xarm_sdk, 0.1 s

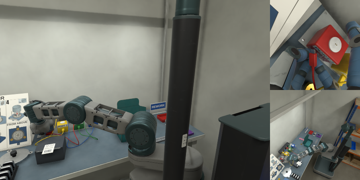R 681 499 33, 58 -4 -81, -6 -100 1, 0, tips 0 -15 159, 93 0 157, 0 -5 146, -24 0 158. Base. Camera -309 400 543, 86 -44 -27, -45 -89 0
arm.set_servo_cartesian([681.1, 499.4, 33.4, 179.3, -35.8, -2.8])
arm.set_gripper_position(0)
arm.move_thumb(0.0, -14.6, 159.2)
arm.move_index(93.4, 0.0, 157.4)
arm.move_middle(0.0, -4.9, 146.4)
arm.move_ring(-24.4, 0.0, 157.6)
base.move(0.0, 0.0, 0.0)

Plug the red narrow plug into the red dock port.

arm.set_servo_cartesian([680.7, 499.0, 34.3, 179.4, -36.0, -2.9])
arm.set_gripper_position(2)
arm.move_thumb(0.0, -6.0, 155.2)
arm.move_index(93.1, 0.0, 157.5)
arm.move_middle(0.0, -7.9, 144.8)
arm.move_ring(-24.2, 0.0, 157.6)
